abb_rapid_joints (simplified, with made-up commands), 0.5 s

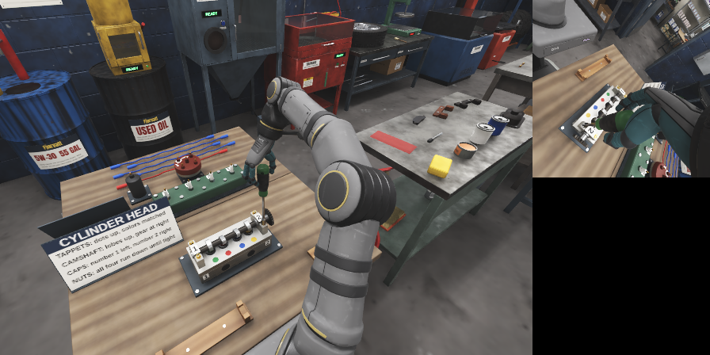R joints 62 36 52 68 -3 94 -105, 453 -165 309, 3 -21 -98, -1 98 -21, 41, tips 12 12 104, 21 66 105, 6 66 105. Torso joints 592. Base. Camera 11 112 753, 64 -41 -65, -54 -84 0
MoveAbsJ [61.8,35.6,52.5,68.2,-3.5,93.7,-105.2], v10, fine, tool0;
g_MoveTo 40.8;
Set_thumb [12.5,12.4,104.3];
Set_index [20.6,65.9,105.4];
Set_middle [5.7,65.8,105.0];
Set_torso [592.4];
Set_base [0.0,0.0,0.0];

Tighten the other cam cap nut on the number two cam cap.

MoveAbsJ [57.5,35.0,55.5,68.7,-17.0,99.8,-132.2], v40, fine, tool0;
g_MoveTo 41.0;
Set_thumb [12.7,12.6,104.3];
Set_index [20.5,66.1,105.4];
Set_middle [5.6,66.2,105.0];
Set_base [0.0,-0.1,0.0];
